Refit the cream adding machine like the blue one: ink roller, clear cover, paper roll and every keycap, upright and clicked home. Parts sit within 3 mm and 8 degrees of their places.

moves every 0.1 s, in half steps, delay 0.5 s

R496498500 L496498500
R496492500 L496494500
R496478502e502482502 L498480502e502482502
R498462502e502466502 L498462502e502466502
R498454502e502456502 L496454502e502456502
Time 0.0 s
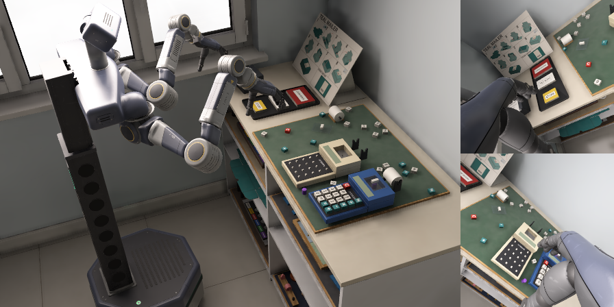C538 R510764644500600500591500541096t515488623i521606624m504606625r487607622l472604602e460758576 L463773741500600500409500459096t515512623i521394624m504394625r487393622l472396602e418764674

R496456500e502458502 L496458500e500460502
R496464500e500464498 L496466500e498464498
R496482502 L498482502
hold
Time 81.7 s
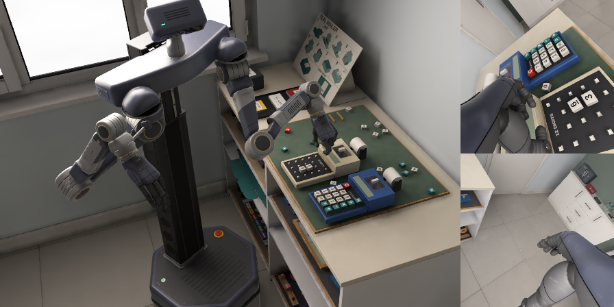C538 R422773551500600500574500432096t515488623i521606624m504606625r487607622l472604602e354781578 L567827661500600500454500589020t517477606i517429608m507457571r490459562l478460555e507799637

L583500558500468498500e551476532
L583500558502468498500l501501501e550476534
L583504558502470498500e546476538
L583510556500470498500e542480542
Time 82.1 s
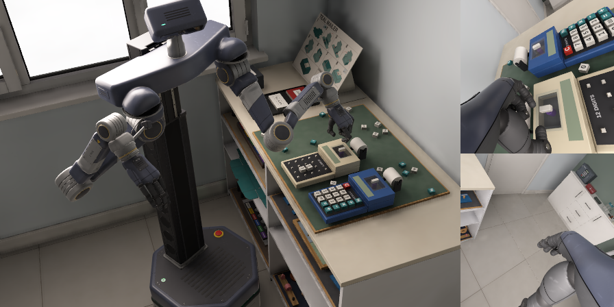C538 R422773551500600500574500432096t515488623i521606624m504606625r487607622l472604602e354781578 L583825672499600500438500578020t517477606i517429608m507457574r490459564l478460557e524793642

L585524556500470498500e538484544
L583540556500470498500e534490551
L583556556500470498500e528494557
L580564553500470498500e527496563
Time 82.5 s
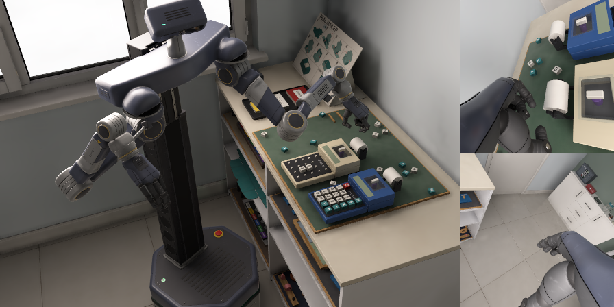C538 R422773551500600500574500432096t515488623i521606624m504606625r487607622l472604602e354781578 L603825687499600500419500559020t517477606i517429608m507457574r490459566l478460559e536788650

L568560545500474498500
L554552534502480498500
L533534519502488498500
L514518507500494498500
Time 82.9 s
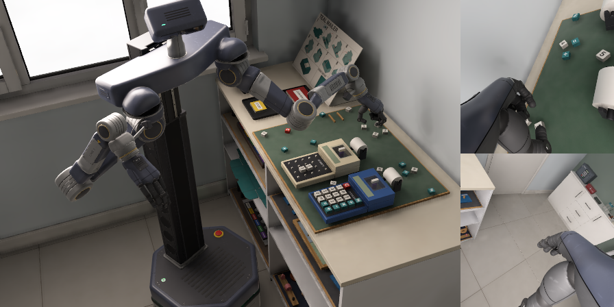C538 R422773551500600500574500432096t515488623i521606624m504606625r487607622l472604602e354781578 L621830700499600500408499540020t517477606i517429608m507457574r490459566l479461560e545784661

L504506500
L500502498500498498500
hold
hold
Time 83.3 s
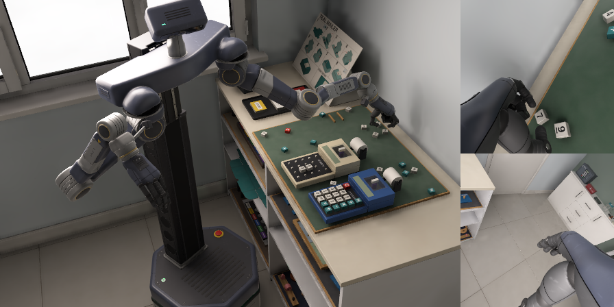C538 R422773551500600500574500432096t515488623i521606624m504606625r487607622l472604602e354781578 L636843710499600500402499522020t517477606i517429608m507457574r490459566l479461560e550783675

hold
hold
L498500498
hold
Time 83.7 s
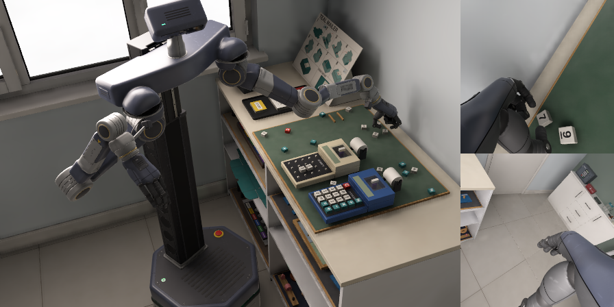C538 R422773551500600500574500432096t515488623i521606624m504606625r487607622l472604602e354781578 L639845711499600500402499519020t517477606i517429608m507457574r490459566l479461560e551783677

L498498498
hold
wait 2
L498508502t500495500i501505500
L500516502500502500500
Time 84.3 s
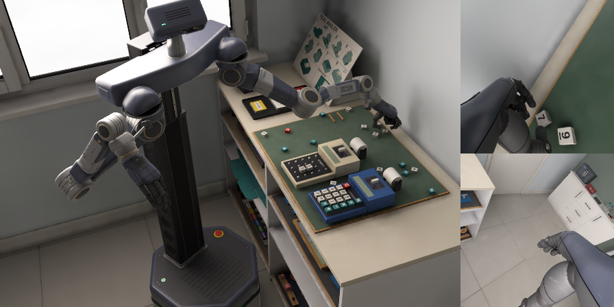C538 R422773551500600500574500432096t515488623i521606624m504606625r487607622l472604602e354781578 L639845711500600500402500518020t517477606i517429608m507457574r490459566l479461560e551783677

L500516502i501505500
L500510502t500498500i500505500
L498504502i500505500
Lt500498500i500505500
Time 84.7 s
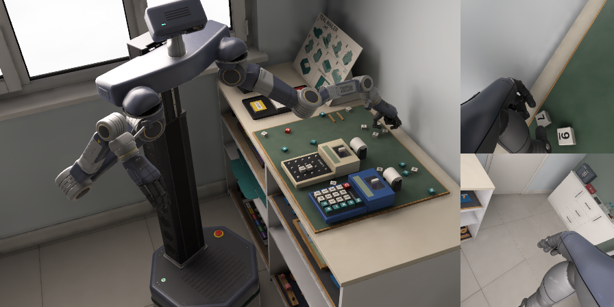C538 R422773551500600500574500432096t515488623i521606624m504606625r487607622l472604602e354781578 L639845711500600500402500518020t517477606i517429608m507457574r490459566l479461560e551783677

Lt500497500i500505500
Lt500496500i500505500
Lt500499499i500502499
Lt501496498i501505497m500500498r500500498l500500498
